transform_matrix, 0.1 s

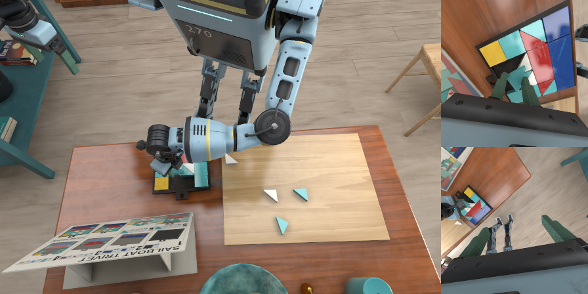R 461 -294 408, 0 0 -100, 0 -100 0, 110. L 509 23 74, 0 2 -100, -99 14 0, 30. Camera 748 328 918, -40 -20 -89, -41 91 -2
right matrix: 1.000 0.001 0.001 0.461 0.001 -1.000 0.001 -0.294 0.001 -0.001 -1.000 0.408; gripper: 0.110
left matrix: -0.141 -0.990 0.000 0.509 -0.990 0.141 0.016 0.023 -0.016 0.002 -1.000 0.074; gripper: 0.030

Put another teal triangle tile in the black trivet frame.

right matrix: 1.000 0.000 0.001 0.461 0.000 -1.000 0.001 -0.294 0.001 -0.001 -1.000 0.408
left matrix: -0.256 -0.967 0.004 0.512 -0.967 0.256 0.011 0.007 -0.012 -0.001 -1.000 0.063; gripper: 0.026
